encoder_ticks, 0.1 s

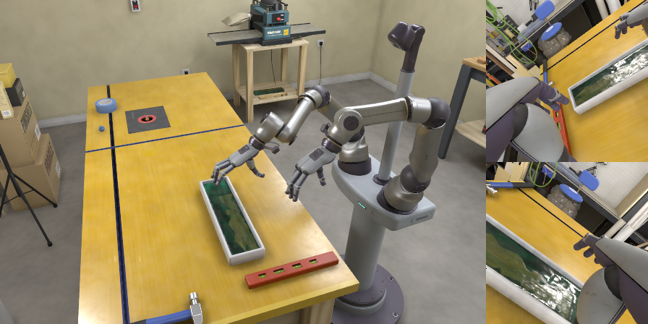R joints -32 50 67 -53 43 58, 689 23 121, 10 4 -99, 100 0 10, 106, tips 16 -41 116, 32 144 115, 6 145 115, -21 145 111. L joints -17 12 93 -39 48 33, 542 257 218, 0 0 -100, -100 -6 0, 106, tips 17 12 136, 28 -115 137, 5 -116 138, -18 -116 134. Camera 1076 1099 958, -29 -78 -55, -93 36 -2
1689,2620,2809,1448,2539,2712,106,16,-41,116,32,144,115,6,145,115,-21,145,111,1857,2190,3108,1605,2596,2426,106,17,12,136,28,-115,137,5,-116,138,-18,-116,134

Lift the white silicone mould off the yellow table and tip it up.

1689,2710,2701,1438,2536,2718,106,16,-41,115,32,144,115,5,145,115,-21,145,111,1857,2190,3107,1606,2596,2425,106,17,12,136,28,-115,137,6,-116,138,-18,-116,134
